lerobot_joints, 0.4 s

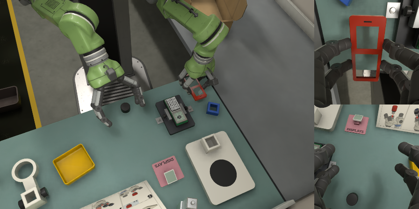R joints -25 -40 66 83 17 -77 118, 516 -11 165, 66 23 -72, 33 -94 0, 90, tips 18 -53 146, 18 53 146, -18 53 146, -18 -53 146. L joints 10 -18 40 87 52 -137 139, 421 260 51, 1 0 -100, 12 -99 0, 39, tips 18 28 146, 18 -28 146, -18 -28 146, -18 28 146. Torso joints 708. Base. Camera 843 -41 792, -45 18 -88, 29 96 5
{"right_j1.pos": -25.4, "right_j2.pos": -39.8, "right_j3.pos": 65.9, "right_j4.pos": 82.8, "right_j5.pos": 16.8, "right_j6.pos": -76.6, "right_j7.pos": 118.1, "right_grip.pos": 72, "right_thumb_x.pos": 18.4, "right_thumb_y.pos": -52.9, "right_thumb_z.pos": 146.4, "right_index_x.pos": 18.4, "right_index_y.pos": 53.4, "right_index_z.pos": 146.2, "right_middle_x.pos": -18.4, "right_middle_y.pos": 53.4, "right_middle_z.pos": 146.2, "right_ring_x.pos": -18.4, "right_ring_y.pos": -53.4, "right_ring_z.pos": 146.2, "left_j1.pos": 10.2, "left_j2.pos": -18.2, "left_j3.pos": 39.6, "left_j4.pos": 86.9, "left_j5.pos": 52.0, "left_j6.pos": -137.4, "left_j7.pos": 138.6, "left_grip.pos": 31, "left_thumb_x.pos": 18.4, "left_thumb_y.pos": 27.8, "left_thumb_z.pos": 146.1, "left_index_x.pos": 18.4, "left_index_y.pos": -27.6, "left_index_z.pos": 146.2, "left_middle_x.pos": -18.4, "left_middle_y.pos": -27.7, "left_middle_z.pos": 146.2, "left_ring_x.pos": -18.4, "left_ring_y.pos": 27.8, "left_ring_z.pos": 146.0, "t1.pos": 708.4, "forward.pos": 0.0, "left.pos": 0.0, "turn_left.pos": 0.0}

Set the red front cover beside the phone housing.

{"right_j1.pos": -25.5, "right_j2.pos": -39.9, "right_j3.pos": 65.9, "right_j4.pos": 82.9, "right_j5.pos": 16.7, "right_j6.pos": -76.6, "right_j7.pos": 118.2, "right_grip.pos": 72, "right_thumb_x.pos": 18.4, "right_thumb_y.pos": -53.0, "right_thumb_z.pos": 146.3, "right_index_x.pos": 18.4, "right_index_y.pos": 53.5, "right_index_z.pos": 146.1, "right_middle_x.pos": -18.4, "right_middle_y.pos": 53.5, "right_middle_z.pos": 146.1, "right_ring_x.pos": -18.4, "right_ring_y.pos": -53.5, "right_ring_z.pos": 146.1, "left_j1.pos": 10.8, "left_j2.pos": -16.5, "left_j3.pos": 33.5, "left_j4.pos": 86.2, "left_j5.pos": 45.5, "left_j6.pos": -128.4, "left_j7.pos": 131.8, "left_grip.pos": 20, "left_thumb_x.pos": 18.4, "left_thumb_y.pos": 2.8, "left_thumb_z.pos": 135.7, "left_index_x.pos": 18.4, "left_index_y.pos": 6.9, "left_index_z.pos": 130.8, "left_middle_x.pos": -18.4, "left_middle_y.pos": 7.7, "left_middle_z.pos": 130.8, "left_ring_x.pos": -18.4, "left_ring_y.pos": -7.5, "left_ring_z.pos": 130.8, "t1.pos": 708.4, "forward.pos": 0.1, "left.pos": 0.0, "turn_left.pos": 0.0}
